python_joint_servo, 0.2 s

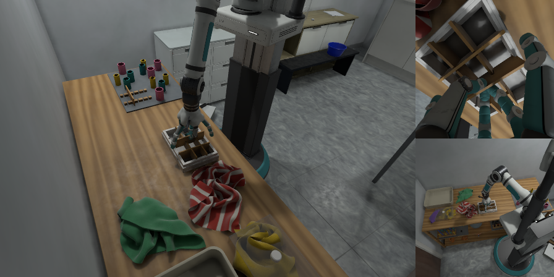R joints -20 62 96 -7 23 132, 554 167 76, 1 -5 -100, -28 -96 4, 1, tips 0 -8 146, 89 -29 145, 6 7 147, -5 7 147, -89 -29 145. Torso joints 867. Base. Camera 1054 738 769, -54 -50 -68, -71 70 5
arm.servo_j([-0.347, 1.079, 1.667, -0.115, 0.407, 2.308])
arm.gripper.move(0.001)
arm.move_thumb(0.000, -0.008, 0.146)
arm.move_index(0.089, -0.029, 0.145)
arm.move_middle(0.006, 0.007, 0.147)
arm.move_ring(-0.005, 0.007, 0.147)
arm.move_little(-0.089, -0.029, 0.145)
torso.move(0.867)
base.move(0.000, 0.000, 0.000)

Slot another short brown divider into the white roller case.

arm.servo_j([-0.347, 1.091, 1.664, -0.115, 0.394, 2.308])
arm.gripper.move(0.011)
arm.move_thumb(-0.001, 0.013, 0.131)
arm.move_middle(-0.006, -0.011, 0.132)
arm.move_ring(0.008, -0.012, 0.131)
